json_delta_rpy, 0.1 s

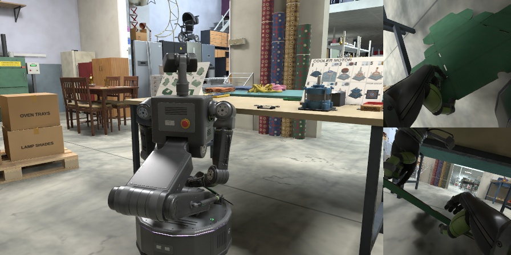R 340 35 268, 68 24 -70, 73 -33 60, 41, tips 15 20 124, 21 76 125, 4 76 125, -13 76 122, -28 78 109. L 392 198 321, -52 24 -82, -85 -12 51, 36, tips 16 -14 116, 16 -87 118, 6 -45 62, -10 -43 56, -22 -42 51. Base. Camera -1386 -593 968, 92 36 -18, 36 -93 -1

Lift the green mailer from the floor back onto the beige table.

{"right": {"position": {"x": 7.1, "y": 1.5, "z": -3.5}, "rotation": {"roll": -0.1, "pitch": -1.2, "yaw": -0.7}, "grip": 0.26}, "left": {"grip": 0.22}}
